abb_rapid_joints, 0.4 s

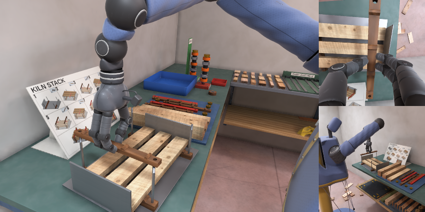R joints 119 -4 -103 98 -69 26 95, 606 275 1034, -1 3 -100, -15 99 3, 18, tips 0 -22 176, 15 19 178, -15 19 178. Torso joints 624. Base. Camera 193 617 1372, 55 -74 -39, -79 -61 5
MoveAbsJ [118.7,-3.9,-102.5,98.1,-69.4,26.2,95.3], vmax, fine, tool0;
g_MoveTo 18.1;
Set_thumb [0.0,-21.5,175.8];
Set_index [15.2,18.8,177.7];
Set_middle [-15.2,19.2,177.5];
Set_torso [624.3];
Set_base [0.0,0.0,0.0];

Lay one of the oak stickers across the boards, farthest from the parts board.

MoveAbsJ [117.7,-4.0,-102.8,98.7,-68.8,24.3,96.4], vmax, fine, tool0;
g_MoveTo 3.5;
Set_thumb [0.0,-1.2,167.2];
Set_index [15.2,2.0,170.8];
Set_middle [-15.2,2.2,170.5];
